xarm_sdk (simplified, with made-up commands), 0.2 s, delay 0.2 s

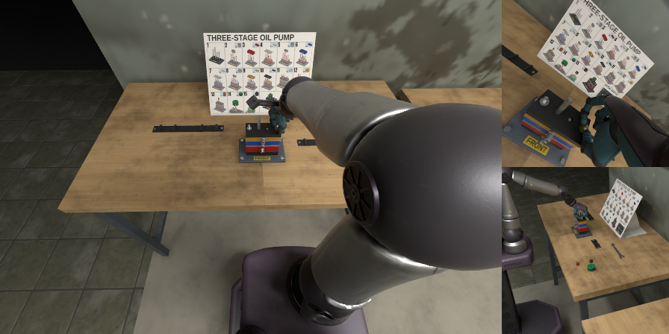R 507 75 118, 0 0 -100, 100 4 0, 0, tips 11 35 107, 26 55 108, 7 45 69, -10 42 62, -22 40 56. Camera 13 155 595, 57 1 -82, 2 -100 0
arm.set_servo_cartesian([507.1, 75.1, 118.2, 179.9, 0.0, 92.4])
arm.set_gripper_position(0)
arm.move_thumb(11.3, 35.4, 107.4)
arm.move_index(26.0, 55.3, 107.6)
arm.move_middle(6.6, 44.9, 69.0)
arm.move_ring(-9.9, 41.5, 61.7)
arm.move_little(-22.0, 40.5, 55.5)

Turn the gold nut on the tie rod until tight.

arm.set_servo_cartesian([506.8, 75.9, 117.1, 180.0, 0.0, 92.4])
arm.set_gripper_position(3)
arm.move_thumb(19.4, 41.9, 103.5)
arm.move_index(20.0, 50.1, 104.0)
arm.move_middle(6.6, 44.9, 68.2)
arm.move_ring(-9.9, 41.5, 61.0)
arm.move_little(-21.8, 40.5, 55.6)
